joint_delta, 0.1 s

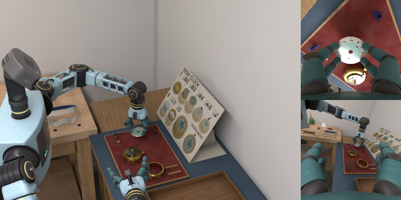R joints 23 44 -12 102 132 -82 11, 428 -135 262, -13 99 -7, 97 14 22, 112, tips 19 -66 131, 19 66 131, -19 66 131, -19 -66 131. L joints 66 64 -69 100 -100 90 12, 476 329 76, 0 0 -100, 93 -36 0, 45, tips 19 30 131, 19 -31 131, -19 -31 131, -19 30 131. Torso joints 722. Base. Camera 438 -1214 1277, 5 83 -56, 100 -6 0

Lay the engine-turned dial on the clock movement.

L520487500539509527234485t500492499i500511498m500512497r500488497 B500500500
